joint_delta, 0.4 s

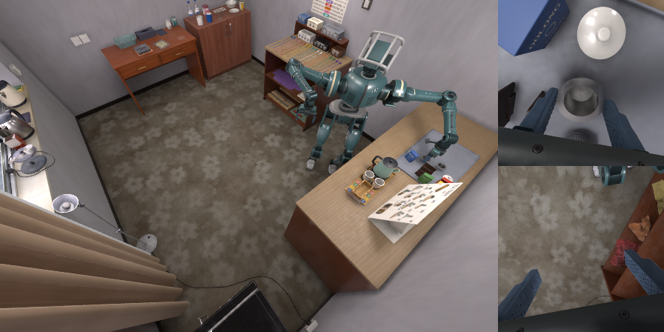R joints -7 111 12 128 109 -81 40, 325 -342 204, 0 0 -100, 0 100 0, 110. L joints 81 99 -98 97 90 -73 56, 306 570 49, 1 -1 -100, -85 52 -1, 60. Torso joints 367. Base. Camera 1501 -378 1298, -51 -18 -84, -30 95 -3

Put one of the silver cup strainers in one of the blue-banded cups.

R499500500500500500500500 L530498590525507381528497 B500500500
